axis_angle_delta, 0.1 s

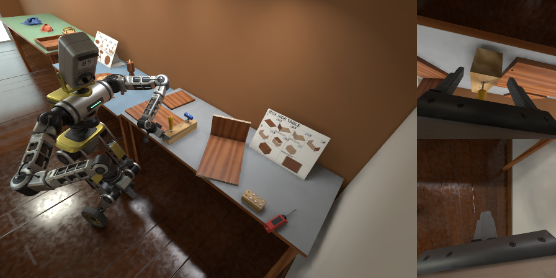R 528 -316 938, 43 13 -90, 90 -17 40, 0. L 387 214 824, 25 59 -77, -92 39 0, 92. Base. Camera 949 -743 1780, -19 72 -66, 94 33 9

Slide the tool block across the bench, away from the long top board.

right position: 0.0 0.0 0.0
left position: 0.8 1.8 -2.3; rotation: 0.64 -0.11 -0.76 0.1
base: 0.0 0.0 0.0
